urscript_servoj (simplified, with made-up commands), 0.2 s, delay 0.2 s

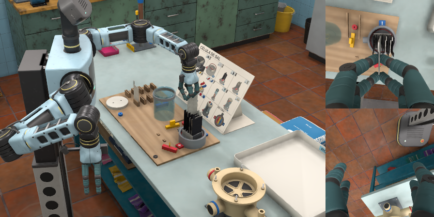R joints 109 147 -80 136 -86 115 79, 131 -490 318, 0 0 -100, 0 100 0, 112, tips 19 -66 131, 19 66 131, -19 66 131, -19 -66 131. L joints 93 21 -92 79 -90 89 0, 532 70 265, 5 3 -100, 53 -85 0, 0, tips 18 5 130, 19 -7 131, -19 -5 130, -19 5 130. Torso joints 824. Base. Camera 248 -1570 1248, 8 84 -53, 100 -10 0
right: servoj([1.9016, 2.5616, -1.4012, 2.3814, -1.5077, 2.0135, 1.3812])
right: rq_move(0)
right: set_thumb([0.019, -0.066, 0.131])
right: set_index([0.019, 0.066, 0.131])
right: set_middle([-0.019, 0.066, 0.131])
right: set_ring([-0.019, -0.066, 0.131])
left: servoj([1.6276, 0.3687, -1.6090, 1.3850, -1.5712, 1.5599, -0.0013])
left: rq_move(255)
left: set_thumb([0.018, 0.005, 0.130])
left: set_index([0.019, -0.007, 0.131])
left: set_middle([-0.019, -0.005, 0.130])
left: set_ring([-0.019, 0.005, 0.130])
set_torso([0.824])
set_base([0.000, 0.000, 0.0000])

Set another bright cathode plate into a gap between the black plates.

right: servoj([1.9018, 2.5627, -1.4011, 2.3817, -1.5080, 2.0134, 1.3802])
left: servoj([1.5209, 0.3612, -1.6697, 1.3743, -1.6518, 1.4429, 0.0072])
left: rq_move(254)
left: set_thumb([0.018, -0.016, 0.118])
left: set_index([0.019, 0.026, 0.107])
left: set_middle([-0.019, 0.023, 0.109])
left: set_ring([-0.019, -0.025, 0.109])
set_base([0.000, 0.000, 0.0002])
